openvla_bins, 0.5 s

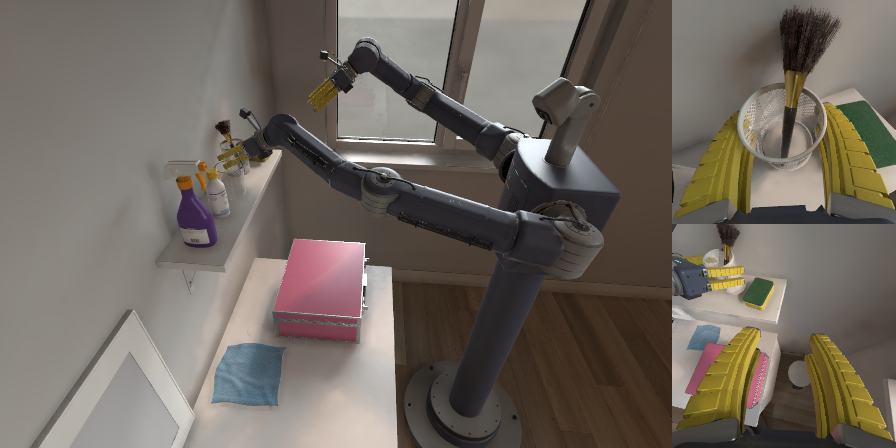R -80 -420 1283, -76 57 32, -2 -51 86, 61. L -335 -222 1186, -79 19 58, 39 -56 73, 77. Camera 1069, 0 -80 -60

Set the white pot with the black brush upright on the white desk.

128 128 128 128 128 128 139 156 119 105 128 128 128 160
